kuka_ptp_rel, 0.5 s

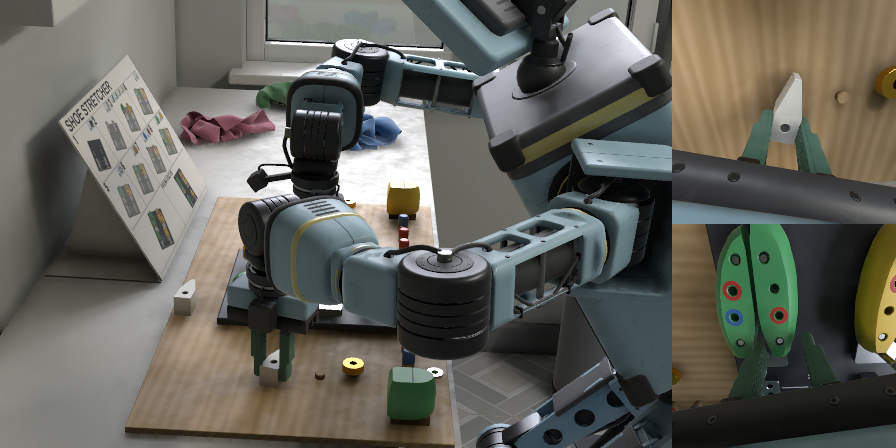R joints 130 5 -94 92 96 -87 76, 461 51 80, 2 0 -100, 18 -98 0, 38. L joints 124 54 -95 109 -90 86 -52, 496 271 32, 0 0 -100, -95 30 0, 25. Torso joints 327. Base. Camera 379 1466 757, 3 -92 -39, -100 -5 3

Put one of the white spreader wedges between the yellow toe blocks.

R: PTP_REL {A1 0.51, A2 15.73, A3 5.43, A4 11.68, A5 1.80, A6 -5.61, A7 -35.02}
L: PTP_REL {A1 6.30, A2 -8.82, A3 2.58, A4 2.01, A5 6.72, A6 4.56, A7 33.15}
L: GRIP(1.3)
